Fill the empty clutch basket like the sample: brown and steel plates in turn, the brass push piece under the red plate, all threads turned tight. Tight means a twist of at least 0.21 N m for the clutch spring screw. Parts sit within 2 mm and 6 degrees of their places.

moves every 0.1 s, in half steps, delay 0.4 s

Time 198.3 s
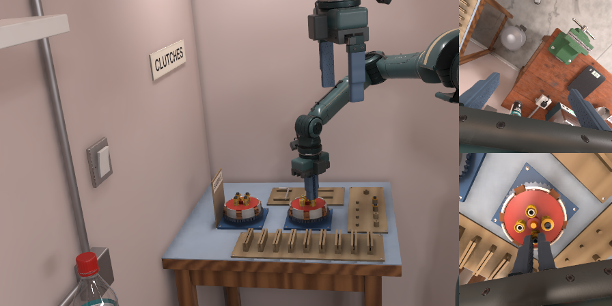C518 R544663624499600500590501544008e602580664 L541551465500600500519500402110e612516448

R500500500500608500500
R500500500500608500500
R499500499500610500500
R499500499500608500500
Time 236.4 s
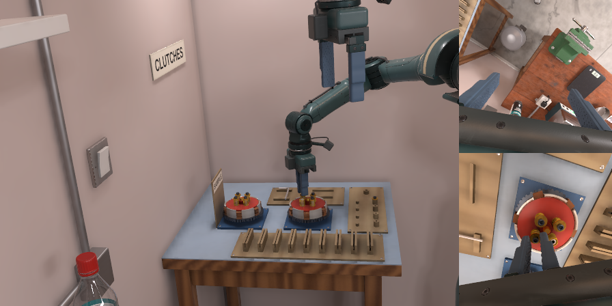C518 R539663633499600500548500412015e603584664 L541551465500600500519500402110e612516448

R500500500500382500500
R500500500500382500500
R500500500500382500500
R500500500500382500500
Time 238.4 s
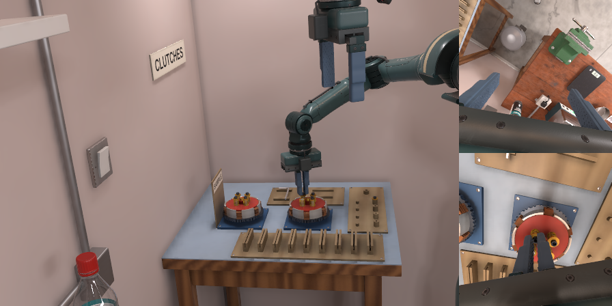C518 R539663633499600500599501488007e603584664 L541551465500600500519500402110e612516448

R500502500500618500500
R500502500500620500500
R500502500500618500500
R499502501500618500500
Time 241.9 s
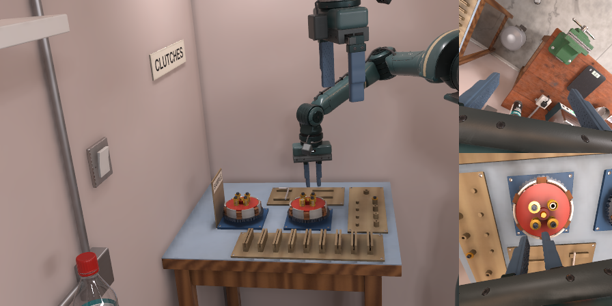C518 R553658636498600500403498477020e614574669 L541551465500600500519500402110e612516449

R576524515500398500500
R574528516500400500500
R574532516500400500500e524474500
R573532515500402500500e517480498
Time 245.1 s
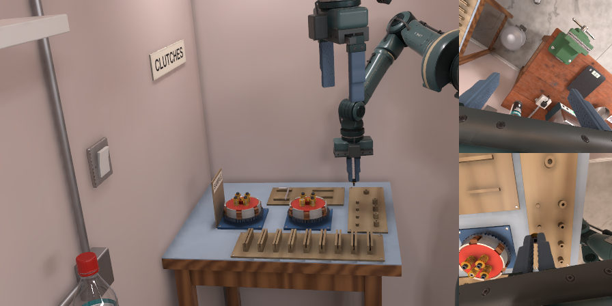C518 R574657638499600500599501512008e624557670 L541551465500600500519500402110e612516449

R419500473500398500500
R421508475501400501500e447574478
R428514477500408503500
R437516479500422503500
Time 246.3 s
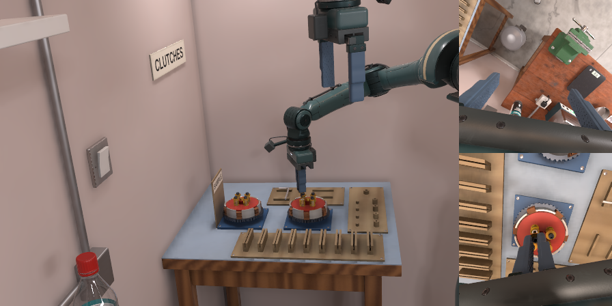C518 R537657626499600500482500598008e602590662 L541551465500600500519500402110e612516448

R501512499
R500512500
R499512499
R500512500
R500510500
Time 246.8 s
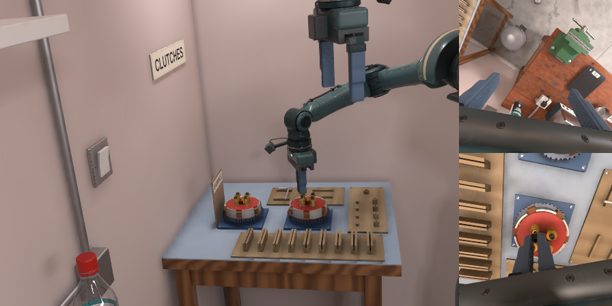C518 R537659626499600500482500598008e602590662 L541551465500600500519500402110e612516448

R500510500
R500510500
hold
R500500500
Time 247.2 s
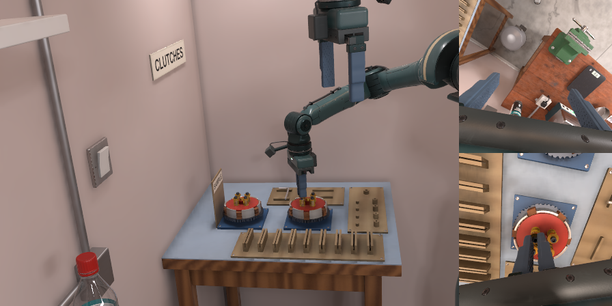C518 R537662626499600500483500598008e602591662 L541551465500600500519500402110e612516448

hold
hold
hold
hold
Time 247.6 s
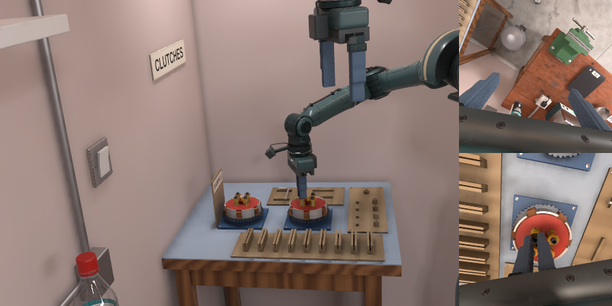C518 R537662626499600500483500598008e602591662 L541551465500600500519500402110e612516448

hold
R500500500500550500500
R500500500500600500500
R500500500500616500500
R500500500500616500500
R499500501500616500500
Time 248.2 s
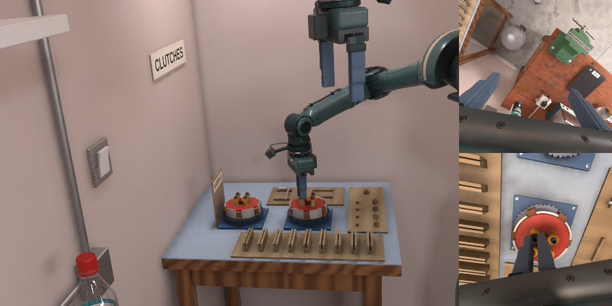C518 R537662626499600500508500600008e602592662 L541551465500600500519500402110e612516448

R499500501500620500500
R499500501500620500500
R499500501500618500500
R499500501500618500500
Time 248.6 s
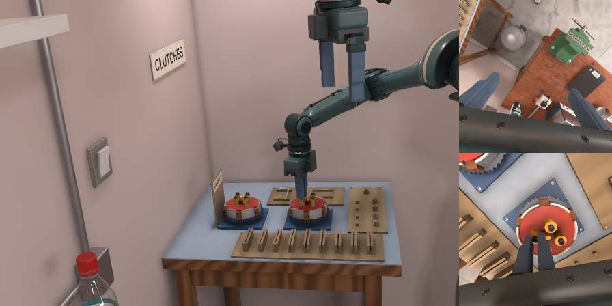C518 R537662626499600500575501566008e602593661 L541551465500600500519500402110e612516448

R500500503500618500500
R500500503500618500500
R499500501500616500500e500500500
R500500500500618500500
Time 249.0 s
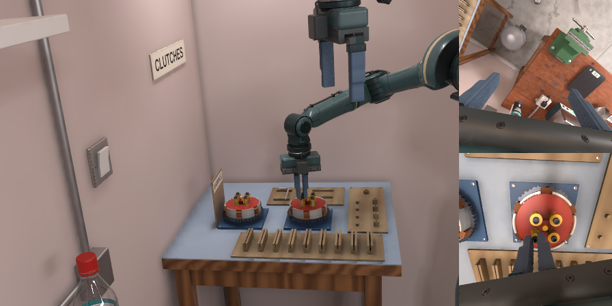C518 R537662625499600500599501483008e603595661 L541551465500600500519500402110e612516448

R501500501500620500500
R501500501500618500500
R500498500500616500500
R500498500500618500500
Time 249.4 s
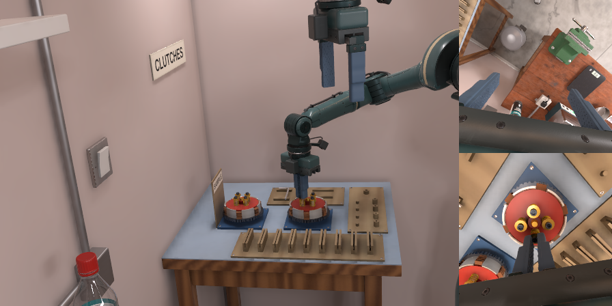C518 R537662626498600500548501413008e603596661 L541551465500600500519500402110e612516448

R500498500500618500500
R500498500500618500500
R500500500500618500500
R500500500500618500500
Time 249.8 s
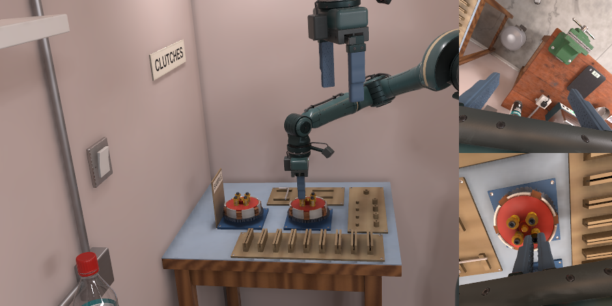C518 R537662626498600500453499412008e604598660 L541551465500600500519500402110e612516448

R500500500499618501500e500506497
R500500500499618501500
R500498500500602500510
R500498500500522500507
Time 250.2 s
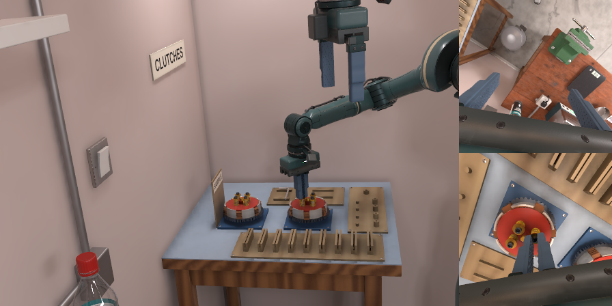C518 R537662626499600500402499481008e605601659 L541551465500600500519500402110e612516448

R500498500500432500500
R500498500500390500500
R499498499500382500500
R500500500500382500500
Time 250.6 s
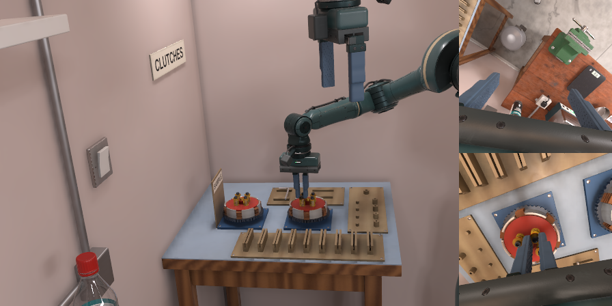C518 R537662626499600500402499520015e605602659 L541551465500600500519500402110e612516448

R500500500500382500500
R500500500500382500500
R500502500500382500500
R500500500500382500500
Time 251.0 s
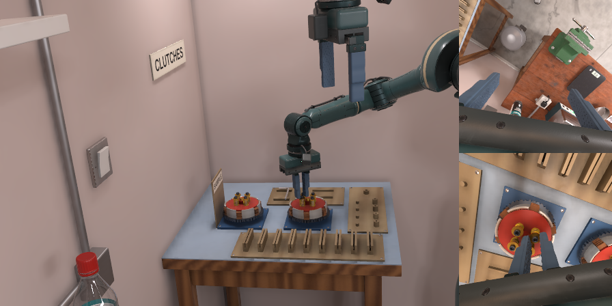C518 R537662626499600500416499446015e604599660 L541551465500600500519500402110e612516448

R500500500500382500500
R500500500500382500500
R500500500500382500500
R500500500500380500500
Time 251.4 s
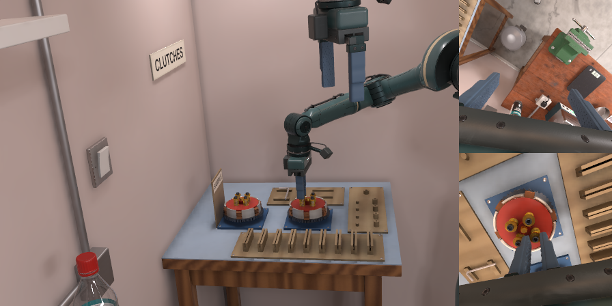C518 R537662626498600500489500401015e604597660 L541551465500600500519500402110e612516448

R500500500500382500500
R500500500501382501500
R500500500501382501500
R500500500500382500500
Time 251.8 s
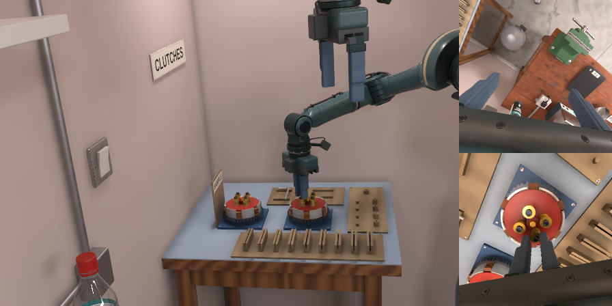C518 R537662626499600500570501429015e603596661 L541551465500600500519500402110e612516448

R500500500500382500500
R500500500500382500500
R500500500500382500500
R500500500500384500500
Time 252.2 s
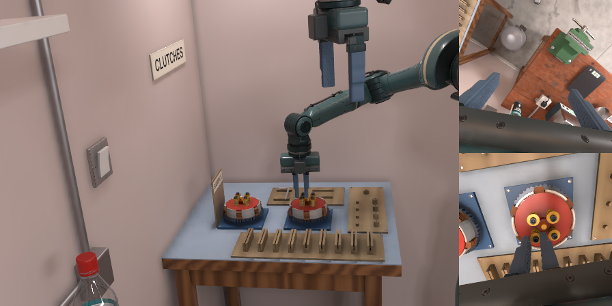C518 R537662626498600500598502522015e603594661 L541551465500600500519500402110e612516448

R500500500501382501500
R500502500501380501500
R500502500500398500485
R500500500500482500500e496492501
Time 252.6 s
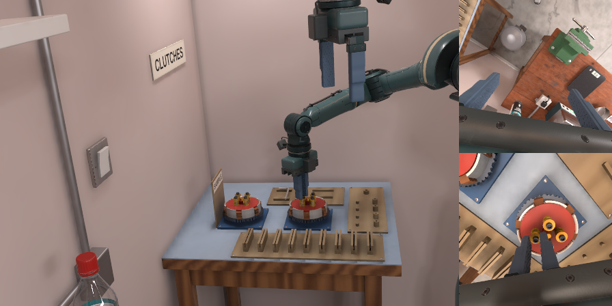C518 R537662626499600500545501589015e602593661 L541551465500600500519500402110e612516448

R500500500500570500500
R500500500500610500500
R500500500500618500500
R500500500500618500500
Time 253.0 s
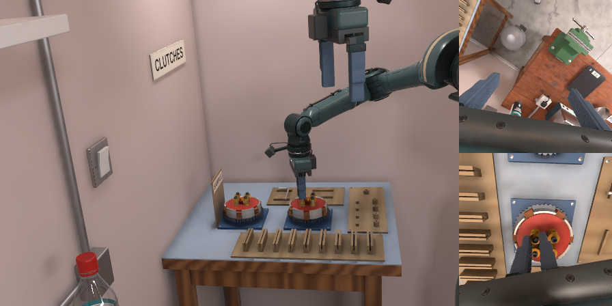C518 R537662626498600500508500600009e602592661 L541551465500600500519500402110e612516449

R500500500500620500500
R500500500500618500500
R500500500500618500500
R500500500500618500500
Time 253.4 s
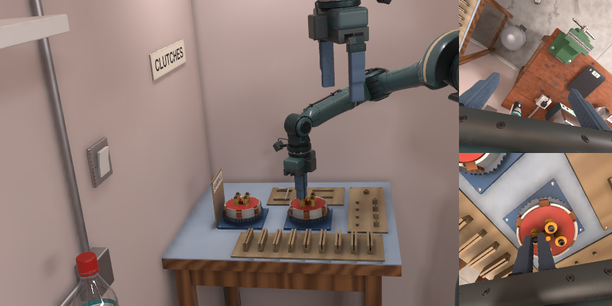C518 R537662626498600500582501557008e602593661 L541551465500600500519500402110e612516449

R500500500499618501500
R500500500499618501500
R500500500500618500500
R500500500500616500500
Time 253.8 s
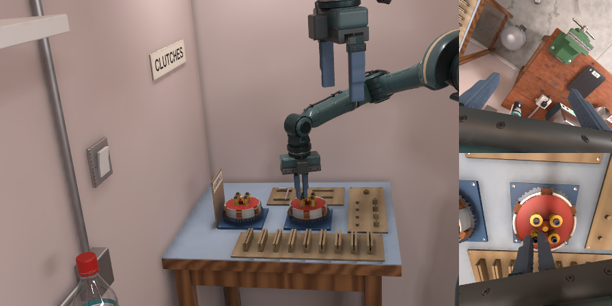C518 R537662626499600500598501482008e603595661 L541551465500600500519500402110e612516449

R497500500500616500500e499500499
R499500501500620500500
R499500501500620500500
R499500501500620500500
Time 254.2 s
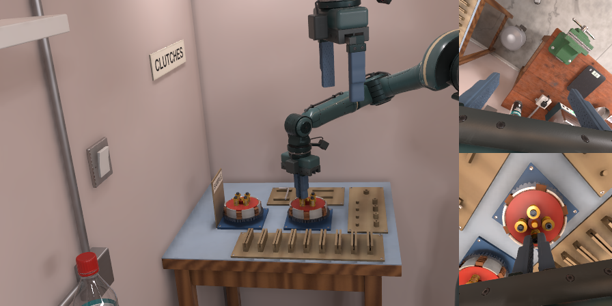C518 R537662626498600500549501413008e604596661 L541551465500600500519500402110e612516449

R499500501499618501500
R499500501499618501500
R499500501500616500500
R499500501500620500500
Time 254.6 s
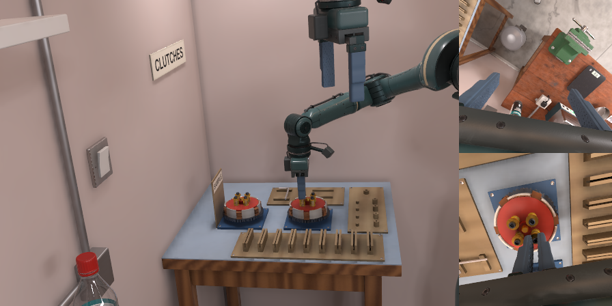C518 R537663626499600500452499412008e604597660 L541551465500600500519500402110e612516448

R499500501500620500500
R499500501500618500500
R499500501500610500500
R499500501500570500500
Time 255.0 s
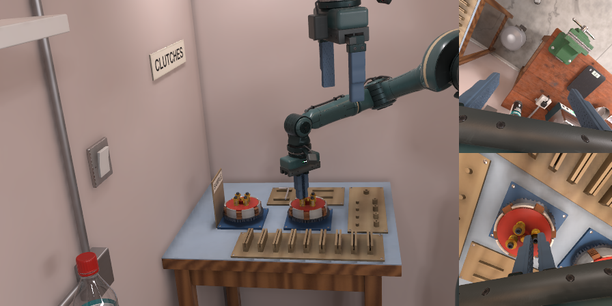C518 R537663625499600499402499482008e605600659 L541551465500600500519500402110e612516448

hold
hold
hold
R499500501500450500510
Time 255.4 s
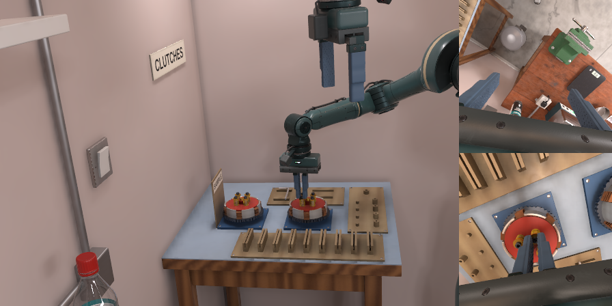C518 R537663625498600499410499544008e605603658 L541551465500600500519500402110e612516448

R499498501501402501507
R500498500501382501500
R503500500500380500500
R500500500500382500500
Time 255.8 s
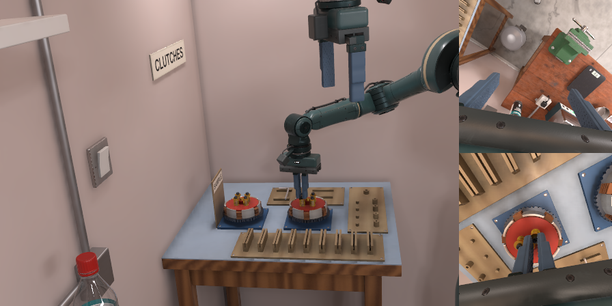C518 R537663626499600499405499531010e605602659 L541551465500600500519500402110e612516448

R500500500500382500500
R500500500500382500500
R500500500501382501500
R500500500501382501500
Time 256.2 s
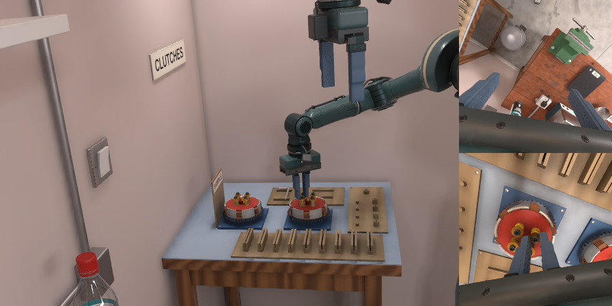C518 R537662626498600499416498446015e605599660 L541551465500600500519500402110e612516448

R500500500500382500500
R500500500501382499500
R500500500501382499500
R500500500500382500500
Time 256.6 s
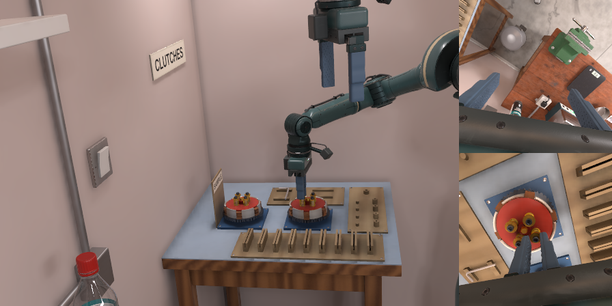C518 R537662626498600500489499401015e604597660 L541551465500600500519500402110e612516448

R500500500500382500500
R500500500500382500500e494486503
R500500500500382500500
R500500500500382500500
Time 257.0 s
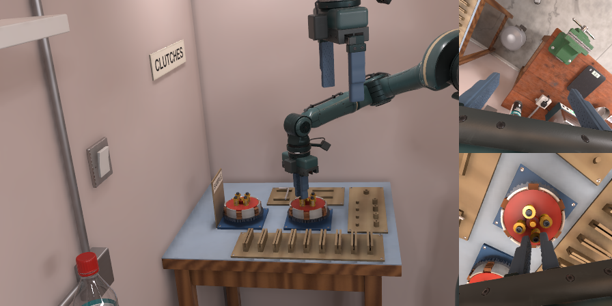C518 R537662626499600500571501429015e603596661 L541551465500600500519500402110e612516448

R500500500500382500500
R500500500500384500500
R500500500500384500500
R500500500500382500500
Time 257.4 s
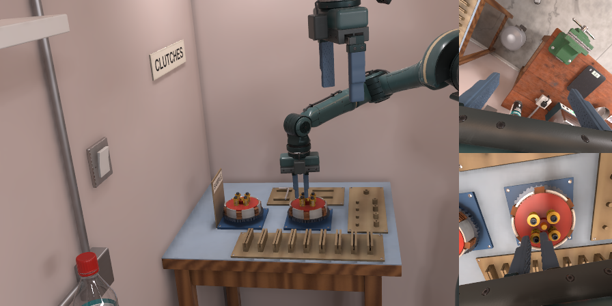C518 R537662626499600500598501522015e602594661 L541551465500600500519500402110e612516448

R500500500499380501500
R500502500499382501500
R500502500500398500484
R500500500500480500500
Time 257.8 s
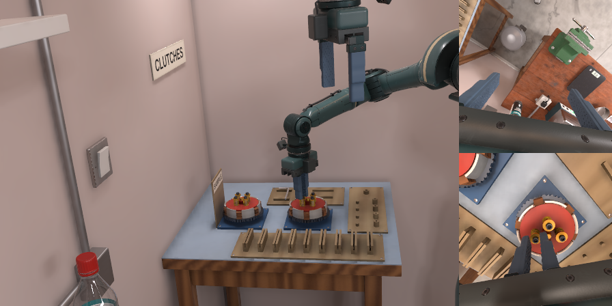C518 R537662626499600500554500584015e602593661 L541551465500600500519500402110e612516448

R500500500500570500500
R500500500500610500500
R500500500500618500500
R500500500500618500500
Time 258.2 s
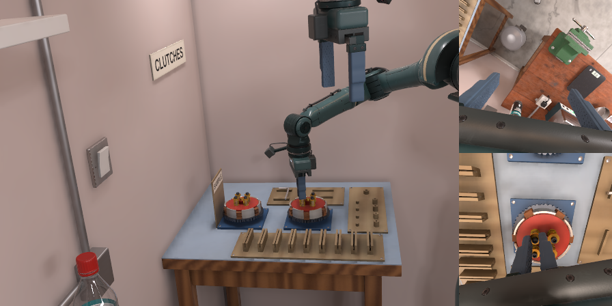C518 R537663626499600500500500600009e602592661 L541551465500600500519500402110e612516448

R500500500500620500500
R500500500500618500500
R500500500500618500500e500500500
R500500500500618500500
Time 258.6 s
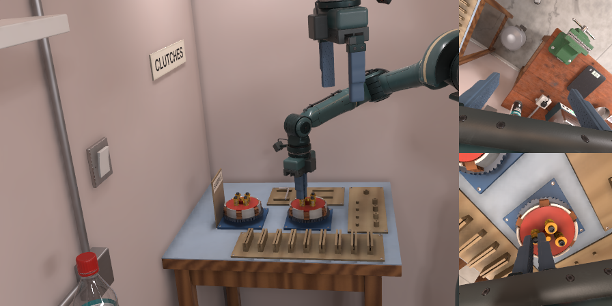C518 R537663626498600500582501557008e603594661 L541551465500600500519500402110e612516448

R500500500500618500500
R500500500500618500500
R499500499500618500500
R499500499500618500500
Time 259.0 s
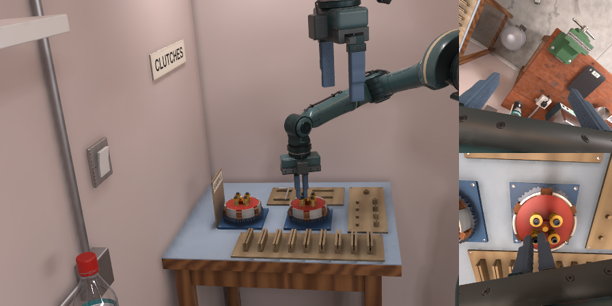C518 R537663626498600500596502472008e603594661 L541551465500600500518500402110e612516448

R497502500499618501500
R499502501499620501500
R499502501499618501500
R499502501500620500500e501504499
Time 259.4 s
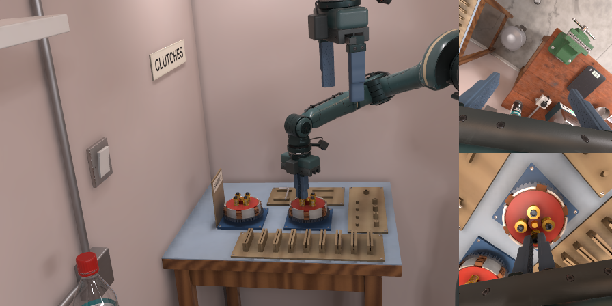C518 R537663626499600500549501413008e603596660 L541551465500600500518500402110e612516448

R499502501500618500500
R499502501500616500500
R499502501500618500500
R499502501500620500500
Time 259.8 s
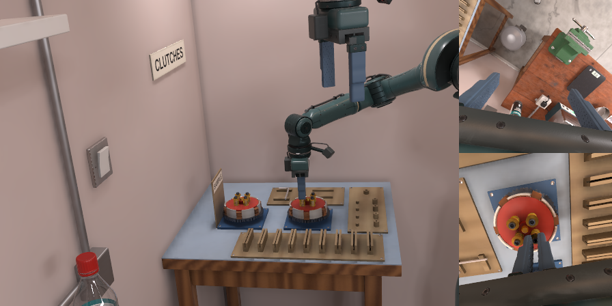C518 R537663626499600500452499412008e604598660 L541551465500600500519500402110e612516448

R499502501500620500500
R499502501500620500500
R500500503500602500510
R500500503500518500507
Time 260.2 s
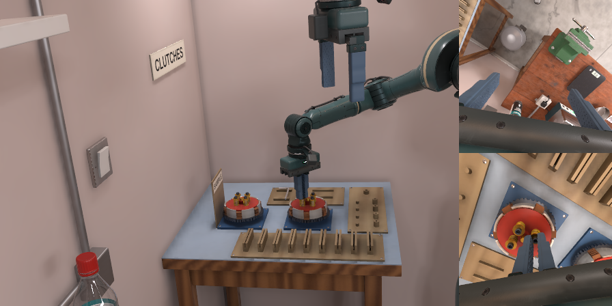C518 R537663625499600500405499470008e605600659 L541551465500600500519500402110e612516448

R500500500500430500500
R499498499500390500500
R500498500500382500500
R500500500500382500500e495482507
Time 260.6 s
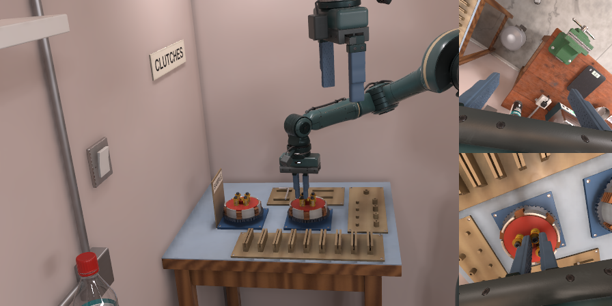C518 R537663626499600500402499519015e605603658 L541551465500600500519500402110e612516448

R501500499500382500500
R500500500500382500500
R500500500500382500500
R500500500500382500500
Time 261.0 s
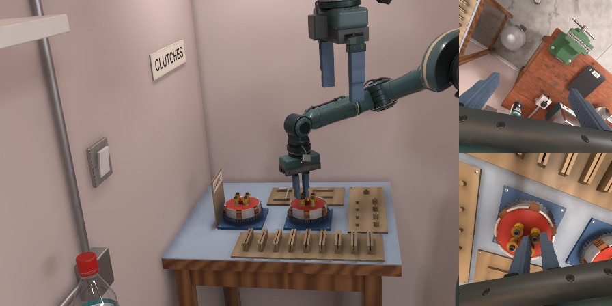C518 R537663626499600500423499437015e604599660 L541551465500600500519500402110e612516448

R500500500500382500500
R500500500500382500500
R500500500500382500500
R500500500500382500500
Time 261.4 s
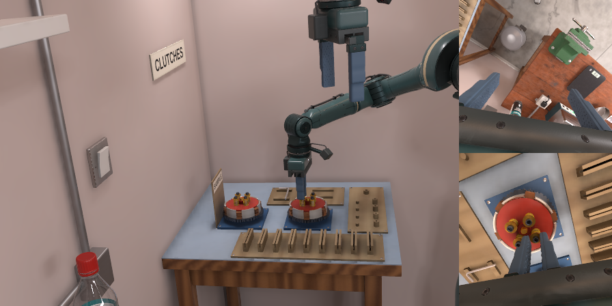C518 R537663626498600500489500401015e604597660 L541551465500600500519500402110e612516448

R500500500500382500500
R500500500500382500500
R500500500500382500500
R500500500500380500500
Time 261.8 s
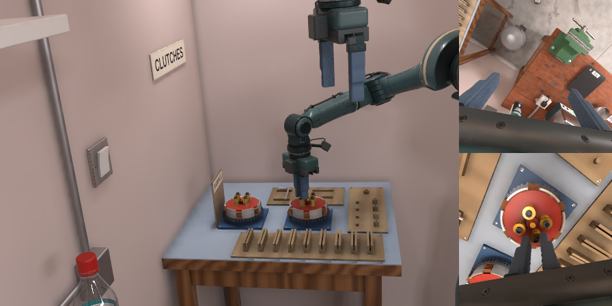C518 R537663626499600500570501429015e603596661 L541551465500600500519500402110e612516448

R500500500500382500500
R500500500500382500500
R500500500500382500500
R500500500500382500500
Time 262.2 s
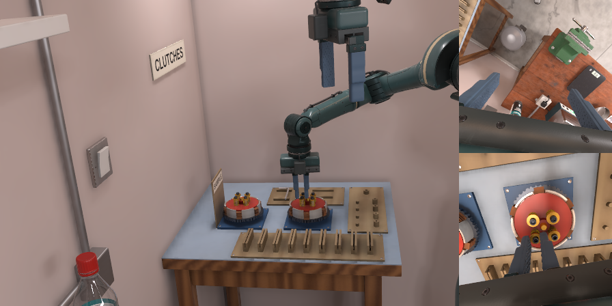C518 R537663626499600499598501521015e603594661 L541551465500600500519500402110e612516448

R500500500500382500500
R500502500500382500500
R500502500499390501500
R500502500499430501500
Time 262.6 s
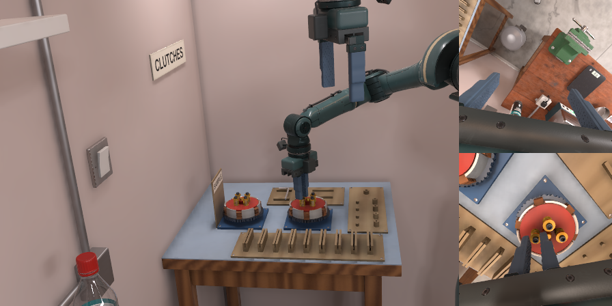C518 R537663626499600500545500589015e602593661 L541551465500600500519500402110e612516448

R500500500500474500500
hold
hold
R500500500500550500484
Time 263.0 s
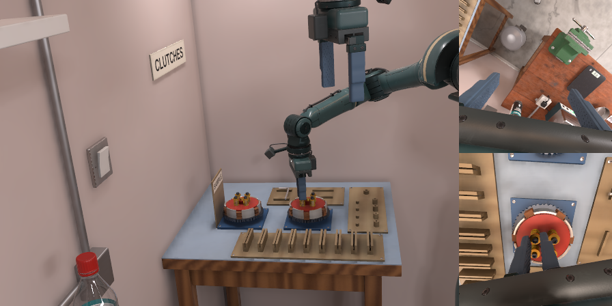C518 R537663626499600500483500599015e602592661 L541551465500600500519500402110e612516448

R500500500500600500500e501498501
R500500500500618500500
R500500500500618500500
R500500500500618500500
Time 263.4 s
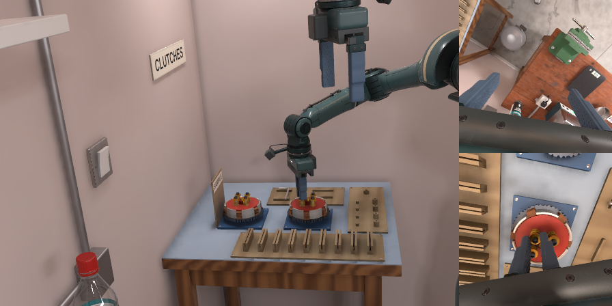C518 R537663626499600500496500600011e602593661 L541551465500600500519500402110e612516448

R500500500500620500500
R500500500500620500500
R500500500500618500500
R500500500500618500500
